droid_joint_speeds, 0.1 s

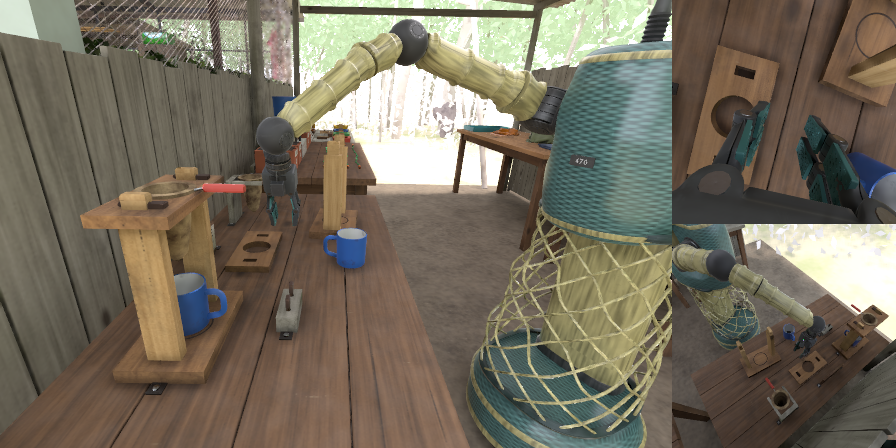R joints 114 16 23 64 134 70 137, 924 -316 870, -14 -25 -96, -89 45 1, 46. Torso joints 599. Base. Camera 1170 537 1187, -40 -84 -36, -91 42 2

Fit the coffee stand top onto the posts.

[-0.16, 0.28, 0.27, -0.12, 0.12, -0.38, -0.31, 0.59, 0.000, 0.000, 0.000, 0.00]
